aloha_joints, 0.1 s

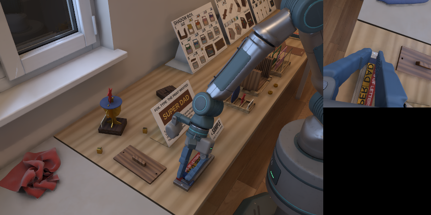R joints -16 25 122 67 24 73, 519 241 46, 24 46 -85, 90 -44 1, 15. Torso joints 34. Base. Camera 472 855 785, 15 -79 -60, -98 -18 -1
[-0.286, 0.436, 2.126, 1.163, 0.422, 1.266, 0.17, 0.034, 0.000, 0.000, 0.000]

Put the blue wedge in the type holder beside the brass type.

[-0.287, 0.443, 2.130, 1.188, 0.415, 1.239, 0.00, 0.034, 0.000, 0.000, 0.000]
